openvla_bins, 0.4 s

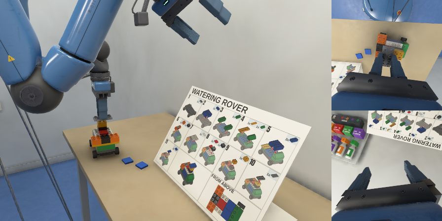R 94 -185 537, 78 51 37, -51 16 85, 94. L -227 12 860, -2 95 31, -41 -30 86, 25. Base. Camera 449, 3 -95 -32

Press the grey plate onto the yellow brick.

128 128 128 128 128 128 255 119 122 152 127 131 130 0 128 128 128
